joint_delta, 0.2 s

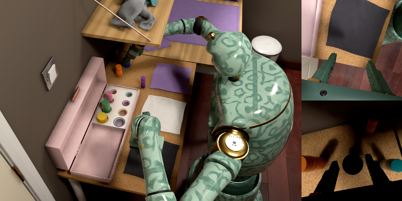R joints 87 61 -74 94 85 -76 57, 650 -366 51, 50 2 -86, 2 -100 -1, 53. L joints 109 70 -71 133 150 -119 18, 390 251 182, 1 -16 -99, -100 -1 -1, 60. Torso joints 191. Base. Camera 275 775 1113, 13 -63 -76, -98 -22 2

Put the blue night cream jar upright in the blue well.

R492499499497491510497500 B500500500
